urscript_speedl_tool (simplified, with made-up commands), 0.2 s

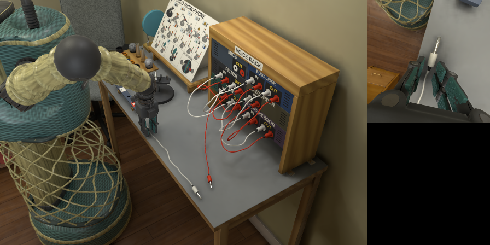R -173 1008 1156, -1 100 1, 85 1 53, 27. Camera 1827, -2 65 76, 100 3 0

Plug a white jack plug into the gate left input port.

speedl(in_tool([-0.002, 0.002, 0.004, -0.02, -0.02, 0.01]), a=5)
rq_move(254)
